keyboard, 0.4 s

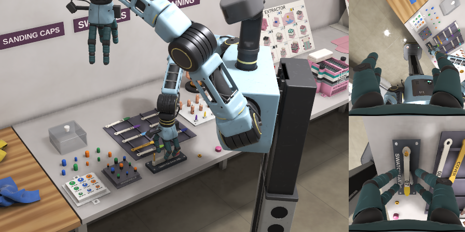R 0 1115 1448, 0 100 0, -58 0 81, 31, tips 19 -23 131, 19 24 131, -19 24 131, -19 -24 131. L -174 545 1157, 0 100 0, 8 0 100, 112, tips 19 66 131, 19 -66 131, -19 -66 131, -19 66 131. Base. Camera 1168, 2 55 84, 100 -3 0

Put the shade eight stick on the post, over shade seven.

R> a39 r11 w37 e2
